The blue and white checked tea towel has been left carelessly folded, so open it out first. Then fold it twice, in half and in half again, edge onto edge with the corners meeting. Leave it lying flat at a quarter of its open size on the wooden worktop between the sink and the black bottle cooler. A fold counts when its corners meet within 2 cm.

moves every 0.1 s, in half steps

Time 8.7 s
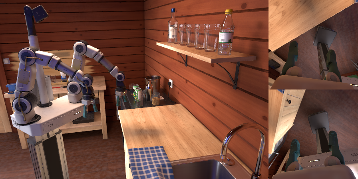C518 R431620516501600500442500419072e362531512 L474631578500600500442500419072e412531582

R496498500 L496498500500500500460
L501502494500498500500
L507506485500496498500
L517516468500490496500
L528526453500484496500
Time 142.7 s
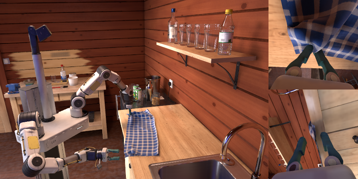C518 R470687510600500495500600500036e366661459 L487683641507600499499499400007e442578600

L496500504500500500540
L499498508500500500528
L499494512
L497486512
L497474510
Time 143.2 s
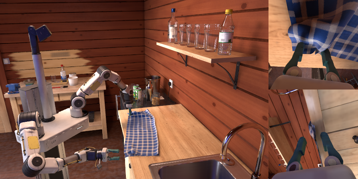C518 R470687510600500495500600500036e366661459 L487682644506600499499499400043e442579601

L497466506
L498474502
hold
hold
hold
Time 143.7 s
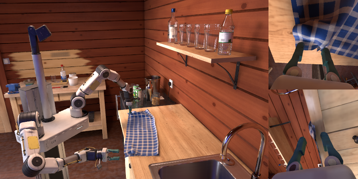C518 R470687510600500495500600500036e366661459 L487678644506600499499499400043e441577601

hold
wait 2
R498494500 L496494500
R498486500e498490500 L496486500e503490494
R498472500e498476500 L498472500e505476493
R496458498e498460500 L498458498e504462498
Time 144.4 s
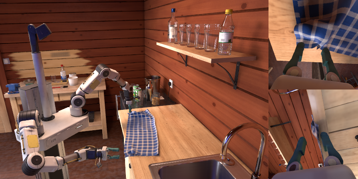C518 R470683510600500495500600500036e366659459 L487675644506600499499499400043e441575600

R496448500e500452498 L498446498e498452498
R498442500e500450496 L496440500e496450498
R498444500e502452498 L498444500e498452498
R498450498e500454498 L498450500e500454500
R498456500e500454500 L498454498e502456500
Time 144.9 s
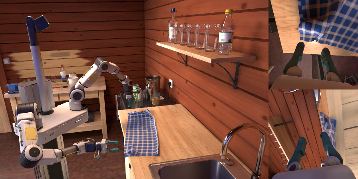C518 R470670510600500495500600500036e366647459 L487662644506600499499499400043e440563600

R498454500e500454500 L496454500e502456500
R496454500e500454500 L496454500e502456500
R496454498e500454500 L498454500e502456502
R498454498e500454500 L498452498e500454500
R498452500e500454500 L498452500e500454500
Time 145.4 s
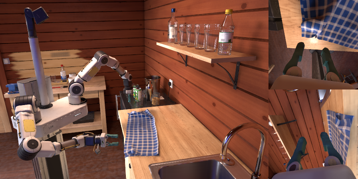C518 R470659510600500495500600500036e366636459 L487650644506600499499499400043e441552600

R498452500e500454500 L496452500e500454500
R496454500e500454500 L496454500e502456500
R498458500e500456502 L496458498e502456502
R498466498e498462504 L498466498e506462503
R498480498e498476502 L498480500e504478504
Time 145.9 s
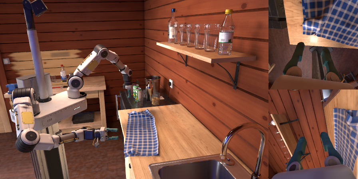C518 R470650510600500495500600500036e366625459 L487641644506600499499499400043e441541600

R496492500
hold
hold
L496496498
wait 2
R498496502500498500500
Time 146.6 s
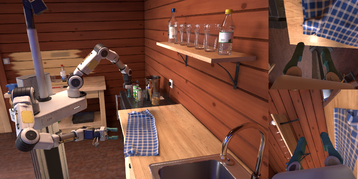C518 R470649510600500495500600500036e366624459 L487641644506600499499499400043e441540600

R499494506504494498500
R501490512508490497500
R502488520514486497500e508488495
R501484530518480496500e512484495
R501484538522474496500e511482493
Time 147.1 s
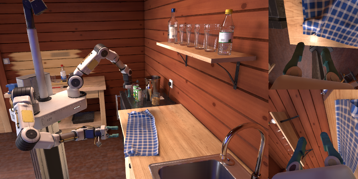C518 R471648514600498505501600508036e367622458 L487641644506600499499499400043e441540600

R500484546526468498500e513480493
R499484552528464502500e515476493
R493486557531460507500e517472492
R489490559531456513500e517470492
R484496566532454519500e521466492
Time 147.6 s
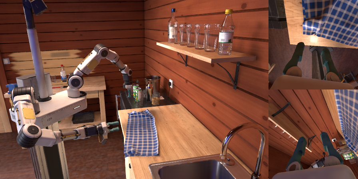C518 R470645527594498534491595531036e371616457 L487641644506600499499499400043e441540600

R478504564529454530500e524464494
R471512563525454538500e524460494
R467520557522456548500e526454496
R464530547517462557500e528454500
R461540536512468565500e528452502
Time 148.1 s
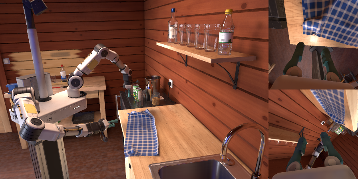C518 R463649542573517566447576539036e377606456 L487641644506600499499499400043e441540600

R462546521502478570500e528452504
R464550503494490573500e529450506
R469550487486502573500e529446508
R475548466478516572500e527444510
R487542447472532569500e525446512
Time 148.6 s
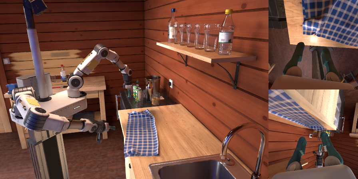C518 R456662541547558567412533533036e384594457 L487641644506600499499499400043e441540600

R496530432467546559500
R507520417462558547500
R514512404457564532500
R518506388445568515500
R519498376435562492500
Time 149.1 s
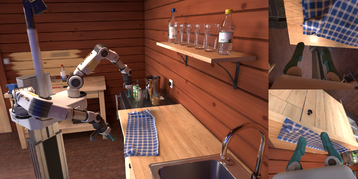C518 R459667520543588519427521565036e389582461 L487641644506600499499499400043e441540600

R524486381429548468500
R524474402428532454500
R514474434429516446500e540496545
R499486470433498448500e554492568
R488498499440482455500e559492583
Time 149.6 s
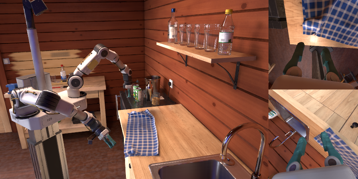C518 R464663499570560461462577551036e397578470 L487641644506600499499499400043e441540600

R485498513449472464500e554490588
R487490517457470468500e546490588
R495478516465468469500e535490583
R500470520471468468500e527488574
R502464524477468470500e520490567
